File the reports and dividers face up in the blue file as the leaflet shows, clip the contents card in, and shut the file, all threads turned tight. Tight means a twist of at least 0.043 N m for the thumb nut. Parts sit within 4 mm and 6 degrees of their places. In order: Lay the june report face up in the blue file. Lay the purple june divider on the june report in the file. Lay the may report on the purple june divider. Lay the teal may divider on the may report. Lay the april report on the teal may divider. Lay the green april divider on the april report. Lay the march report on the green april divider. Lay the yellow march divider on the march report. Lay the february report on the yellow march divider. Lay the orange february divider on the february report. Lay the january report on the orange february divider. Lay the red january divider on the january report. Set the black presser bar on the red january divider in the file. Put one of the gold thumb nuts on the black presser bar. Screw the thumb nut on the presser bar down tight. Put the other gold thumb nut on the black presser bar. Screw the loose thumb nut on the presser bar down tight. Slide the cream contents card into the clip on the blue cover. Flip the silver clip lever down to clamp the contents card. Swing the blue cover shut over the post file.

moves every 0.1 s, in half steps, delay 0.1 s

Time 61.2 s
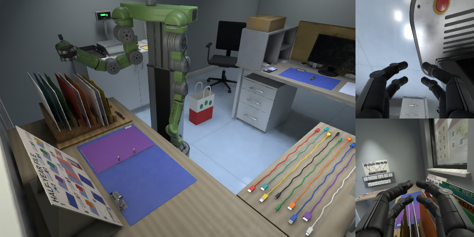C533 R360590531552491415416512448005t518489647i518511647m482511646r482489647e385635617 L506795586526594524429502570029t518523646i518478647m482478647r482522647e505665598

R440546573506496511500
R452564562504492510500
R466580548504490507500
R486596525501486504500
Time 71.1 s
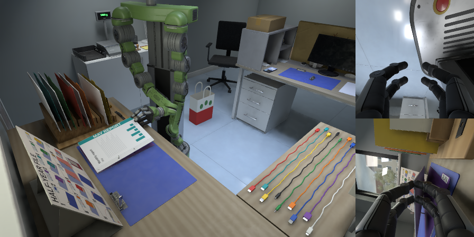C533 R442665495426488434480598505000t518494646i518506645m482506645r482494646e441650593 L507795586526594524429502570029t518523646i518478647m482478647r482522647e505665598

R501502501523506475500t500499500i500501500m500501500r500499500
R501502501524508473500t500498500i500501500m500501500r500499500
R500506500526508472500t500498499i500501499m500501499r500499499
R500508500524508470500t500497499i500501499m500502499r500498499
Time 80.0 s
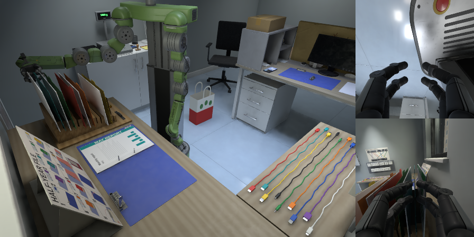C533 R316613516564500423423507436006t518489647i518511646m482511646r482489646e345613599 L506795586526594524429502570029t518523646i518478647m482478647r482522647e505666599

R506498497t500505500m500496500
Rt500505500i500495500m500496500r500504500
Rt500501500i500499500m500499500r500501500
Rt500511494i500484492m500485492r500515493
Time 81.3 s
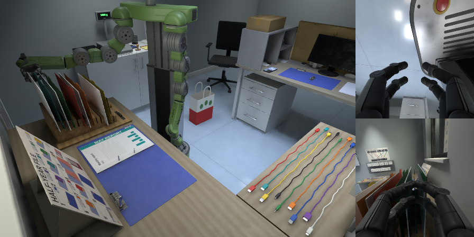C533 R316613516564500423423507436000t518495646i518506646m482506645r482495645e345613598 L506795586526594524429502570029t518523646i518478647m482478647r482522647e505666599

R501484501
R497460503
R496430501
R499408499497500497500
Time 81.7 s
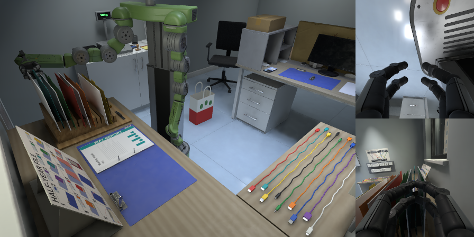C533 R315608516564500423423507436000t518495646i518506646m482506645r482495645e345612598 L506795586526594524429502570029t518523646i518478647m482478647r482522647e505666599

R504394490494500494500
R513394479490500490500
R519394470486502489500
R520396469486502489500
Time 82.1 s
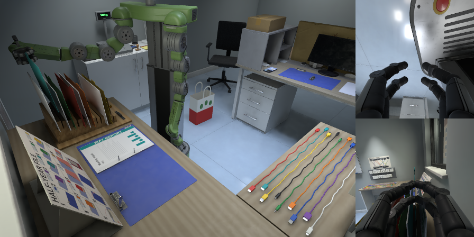C533 R316586513564493423424508436000t518495646i518506646m482506645r482495645e344604596 L506795586526594524429502570029t518523646i518478647m482478647r482522647e505666599

R523396469486502489500
R528398469486504486500
R544410468486506483500
R565426466486508480500
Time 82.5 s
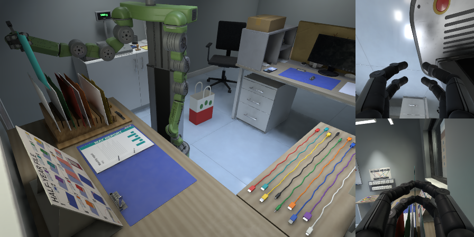C533 R321564505561480423423509437000t518495646i518506646m482506645r482495645e345598592 L506795586526594524429502570029t518523646i518478647m482478647r482522647e505666599

R585450464489510477500
R601474465492510474500
R611488467492512474500
R612494468493512473500
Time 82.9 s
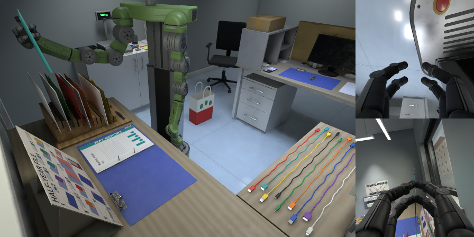C533 R339555497551466421421518442000t518495646i518506646m482506645r482495645e358608591 L506795586526594524429502570029t518523646i518478647m482478647r482522647e505665599

R610496470493512473500
R608500470492512472500
R608504470492512472500e592542519
R609506471493512470500
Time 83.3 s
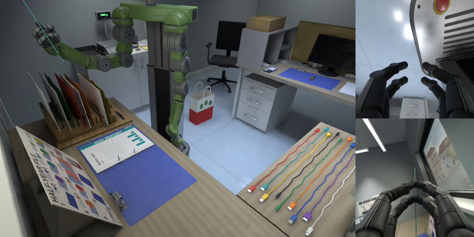C533 R362554490535453419420531448000t518495646i518506646m482506645r482495645e378622593 L506795586526594524429502570029t518523646i518478647m482478647r482522647e505665599

R609508474493512470500
R608510475493514470500
R608512475493514470500
R608518475492514469500
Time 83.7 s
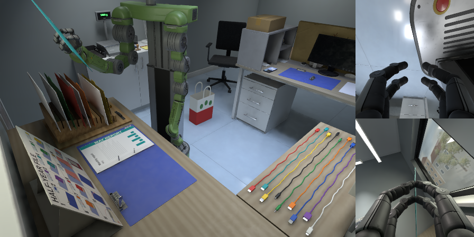C533 R385556484516444418424546454000t518495646i518506646m482506645r482495645e396629597 L506795586526594524429502570029t518523646i518478647m482478647r482522647e505665598

R599532481495516469500
R584550485500518466500
R567568491503518466500
R551582497507520468500
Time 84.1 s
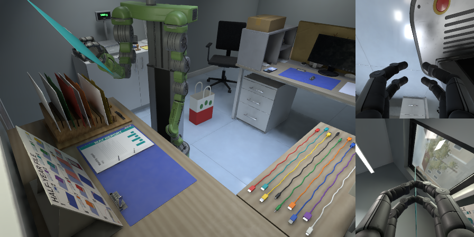C533 R404565479492442419431562462000t518495646i518506646m482506645r482495645e408637598 L506795586526594524429502570029t518523646i518478647m482478647r482522647e505665598

R538590502509520469500i500463472m500465476r500533477
R532596507509520469500
R532600510509520469500
R534600512510520470500
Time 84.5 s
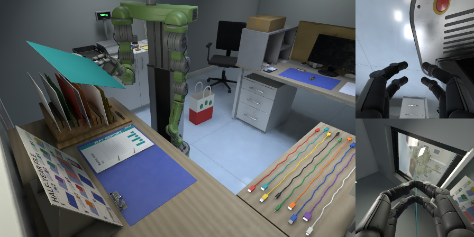C533 R412585480468452418443578476000t518495646i518506646m482506645r482495645e416647599 L507795586526594524429502570029t518523646i518478647m482478647r482522647e505665598

R534600514510518470500
R535600516510518470500
R537600517509518472500
R538598519509518475500
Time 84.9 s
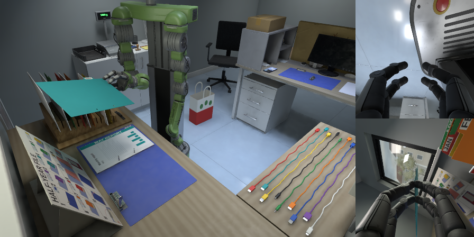C533 R420607483449467421458590489000t518495646i518506645m482506645r482495645e422650601 L507795586526594524429502570029t518523646i518478647m482478647r482522647e505665598

R539596520509518475500
R541596521509516475500
R544594524509516475500
R545594526509516475500
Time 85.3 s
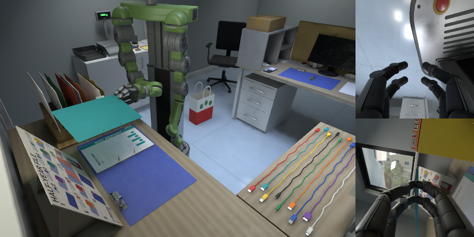C533 R428629487435483426475597499000t518495646i518505645m482506645r482495645e429651599 L507795586526594524429502570029t518523646i518478647m482478647r482522647e505665598

R545592526509516477500
R545588526509514477500
R541576524507512479500
R534560520506510483500
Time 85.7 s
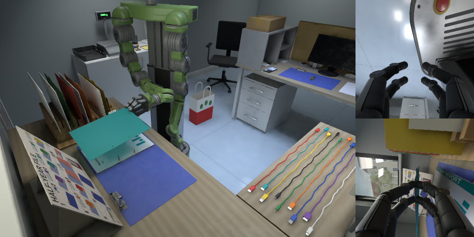C533 R438649492426499433492599507000t518495646i518505645m482506645r482495645e437649596 L507795586526594524429502570029t518523646i518478647m482478647r482522647e505665598

R520538514504506490500
R507516507
hold
hold
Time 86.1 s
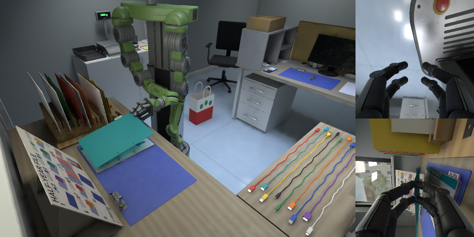C533 R442657495423505436498599510000t518495646i518505645m482506645r482495645e441647594 L507795586526594524429502570029t518523646i518478647m482478647r482522647e505665598

R499498501
hold
R499500501
R496500501
hold
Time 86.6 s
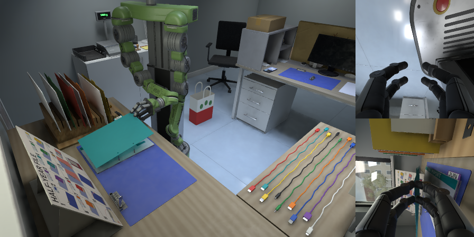C533 R442657495423505436498599510000t518495646i518505645m482506645r482495645e441647594 L507795586526594524429502570029t518523646i518478647m482478647r482522647e505665598

hold
hold
R500512503496500507500
R501528504491500514500
R501534504491498517500
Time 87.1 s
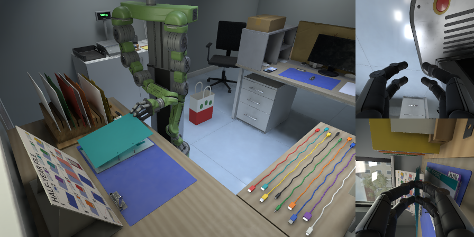C533 R442658495423503436496599509000t518495646i518505645m482506645r482495645e441648594 L507795586526594524429502570029t518523646i518478647m482478647r482522647e505665598

R501528504493498516500
R501522504494500511500
R500514503496500507500
R500506503499500504500
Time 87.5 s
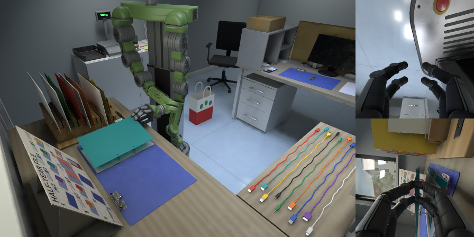C533 R442664495424491436485599504000t518495646i518505645m482506645r482495645e442648592 L507795586526594524429502570029t518523646i518478647m482478647r482522647e505665598

R499504501501500504500
R500500500504500504500
R500498500506500506500
R500498500507500507500
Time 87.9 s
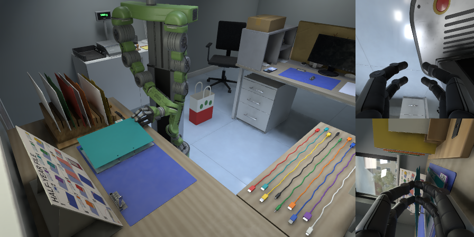C533 R442665495424489436482598505000t518495646i518505645m482506645r482495645e443648592 L507795586526594524429502570029t518523646i518478647m482478647r482522647e505665598

R501500499508500509500
R501498499511500509500
R501498499510500507500i500463473m500467477
hold
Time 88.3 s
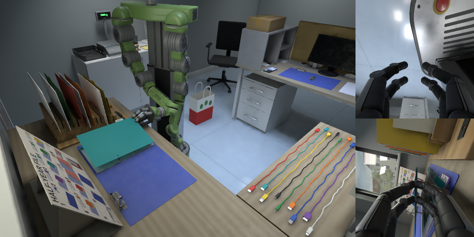C533 R443665494425489435476596512000t518495646i518506645m482505645r482494645e443648591 L507795586526594524429502570029t518523646i518478647m482478647r482522647e505665598

hold
hold
R497492503497500497500
R496482504493498493500
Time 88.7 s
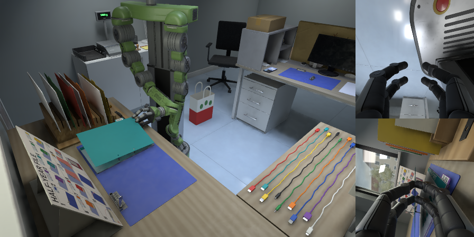C533 R443665494425489435475596513000t518495646i518506645m482505645r482494645e443647591 L507795586526594524429502570029t518523646i518478647m482478647r482522647e505665598

R496478504492498491500
R496482507492500491500
R499488504
R500494503497500500500
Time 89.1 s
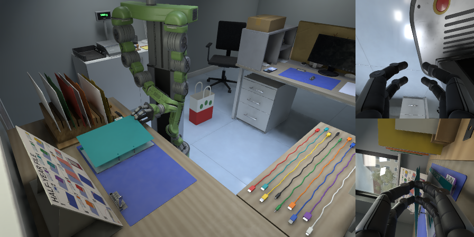C533 R442661495425490435481598508000t518495646i518505645m482505645r482495645e441649593 L507795586526594524429502570029t518523646i518478647m482478647r482522647e505665598

hold
hold
R497502503497500491500
R494506503494502483500
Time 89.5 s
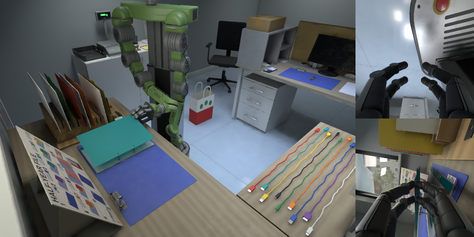C533 R443661495425490435481598507000t518495646i518505645m482505645r482495645e441649593 L507795586526594524429502570029t518523646i518478647m482478647r482522647e505665598

R494506503494502480500
R496504501496502482500
R497502503497500486500
R497502503499500490500
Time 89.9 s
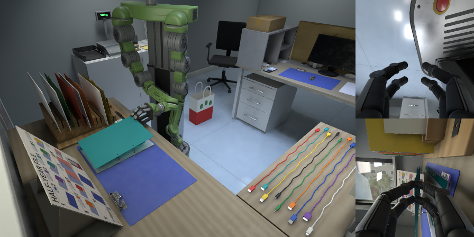C533 R442662495423499436495600504000t518495646i518505645m482505645r482495645e441648593 L507795586526594524429502570029t518523646i518478647m482478647r482522647e505665598

R499504501
R499506501499500499500
R499508501
R499508501
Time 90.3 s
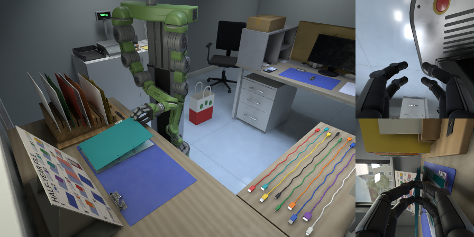C533 R442664495423501436498600504000t518495646i518505645m482505645r482495645e441649593 L507795586526594524429502570029t518523646i518478647m482478647r482522647e505665598

R500508503
R500508503
R500508503
R499506501503500503500
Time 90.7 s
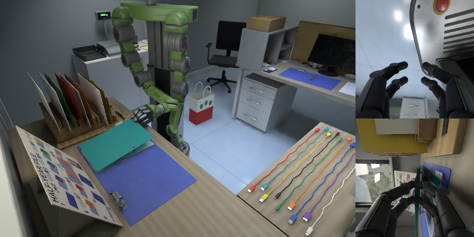C533 R442666495423501436498600504000t518495646i518505645m482505645r482495645e441649593 L507795586526594524429502570029t518523646i518478647m482478647r482522647e505665598

R499502501506500506500t500527482m500467478
R499500501507500507500
R500498500507500507500
R500498500508500506500
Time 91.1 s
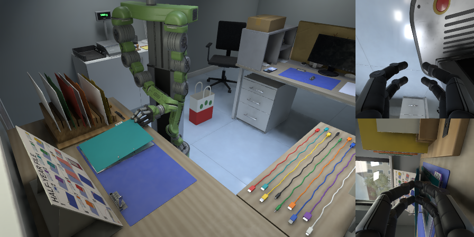C533 R442667495423501436494599508000t518495646i518505645m482505645r482495645e442648593 L507795586526594524429502570029t518523646i518478647m482478647r482522647e505665598

hold
R499500501501500501500
hold
hold
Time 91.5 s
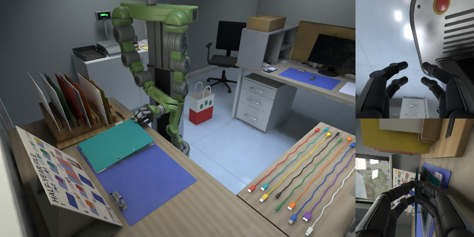C533 R442667495423501436492599511000t518495646i518506645m482505645r482495645e442648593 L507795586526594524429502570029t518523646i518478647m482478647r482522647e505665598

R499500501511502489500t500521487i500471481m500474484r500527483
R500502503523504478500t500507497i500489495m500490496r500510496
R501502501527506473500t500499500i500500501m500501500r500499500
R500506500527508473500t500498500i500501500
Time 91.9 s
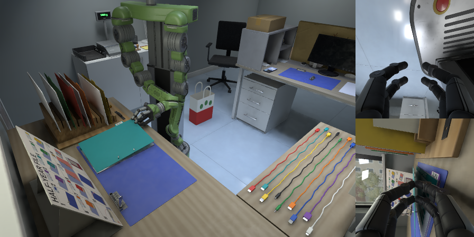C533 R442667495423515438502598521000t518495646i518507646m482506646r482494646e441648593 L507795586526594524429502570029t518523646i518478647m482478647r482522647e505665598

R500508500527508473500i500501499m500501499r500498499
R500508500526506475500t500501499i500498498m500498499r500501499
R500504500516504482500t500498500i500501499m500501499r500498500
Rt500492500i500505499m500507500r500493501
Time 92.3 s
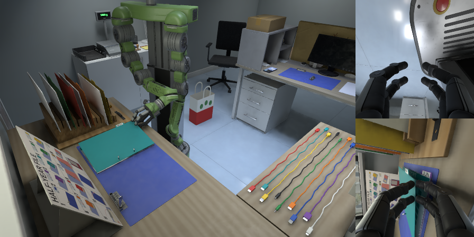C533 R442670495426540447521590538000t518493646i518509646m482508646r482492645e442644590 L507795586526594524429502570029t518523646i518478647m482478647r482522647e505665598

Rt500490500i500507499m500509500r500491501
Rt500493500i500507500m500507501
Rt500498501m500503501r500497501
R500498503i500501501
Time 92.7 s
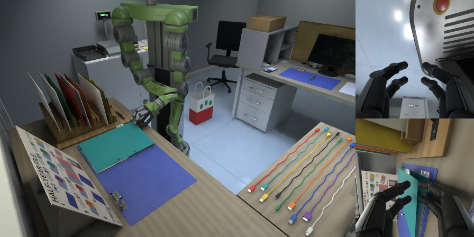C533 R442670495426542448523589539016t518484646i518516646m482516646r482484646e442643589 L507795586526594524429502570029t518523646i518478647m482478647r482522647e505665598

R504498507i500499501
R508498511
R517496517
R523492520
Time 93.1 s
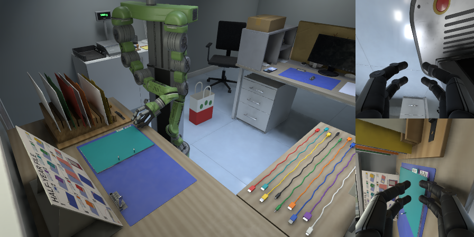C533 R444670496426542448523589539016t518485647i518516647m482516646r482484647e442643590 L507795586526594524429502570029t518523646i518478647m482478647r482522647e505665598

R514492514
R504496507
hold
hold
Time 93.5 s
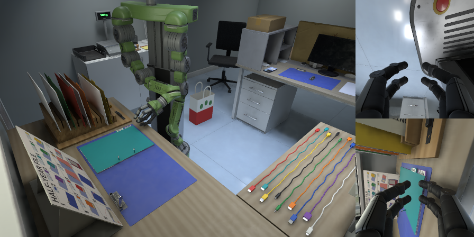C533 R447669499426542447523589539015t518485647i518516647m482516646r482484647e443643591 L507795586526594524429502570029t518523646i518478647m482478647r482522647e505665598

R479474490497496508500
R459448479493490516500
R446430471487486521500
R442420467486484525500
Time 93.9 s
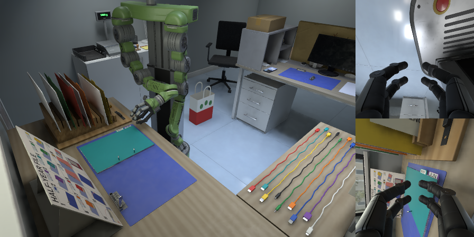C533 R441662495426535443514592537015t518485647i518516647m482516646r482484647e441644591 L507795586526594524429502570029t518523646i518478647m482478647r482522647e505665598

R442414467486484525500
R445410467484482527500
R448408470483482528500
R449406471484482530500t500503500i500497500m500498500r500503500
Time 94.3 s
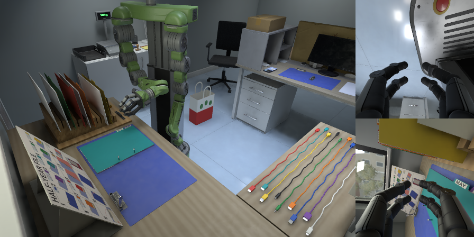C533 R429643487429514431492596528015t518485647i518516647m482516646r482484647e434647594 L507795586526594524429502570029t518523646i518478647m482478647r482522647e505665598

R453404473484482530500t500504499i500495498m500496499r500505498
R458404474483480528500t500511495i500484493m500485494r500516493
R462402479481480530500t500502499i500498499m500498499r500502499
R465402481483480531500t500507498i500491497m500491497r500509497
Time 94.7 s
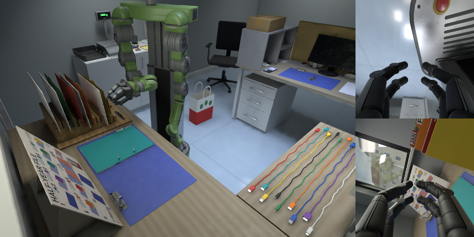C533 R420622481439492421470594514000t518492644i518507643m482508644r482493643e427648596 L507795586526594524429502570029t518523646i518478647m482478647r482522647e504665598

R469406486483480531500t500495502i500506503m500505503r500494503
R472408489483480531500t500496502i500505503
R476410490483480531500
R479412496483478531500
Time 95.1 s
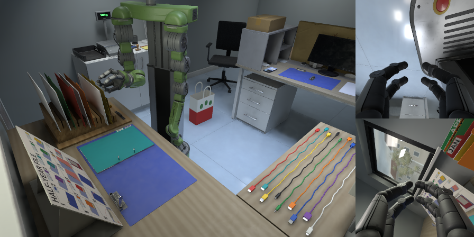C533 R414601477455470416448585497006t518488646i518511646m482511646r482489646e421649598 L507795586526594524429502570029t518523646i518478647m482478647r482522647e504665598

R483416500481478530500
R486418503481480530500
R487422507484480530500
R487428510486480531500
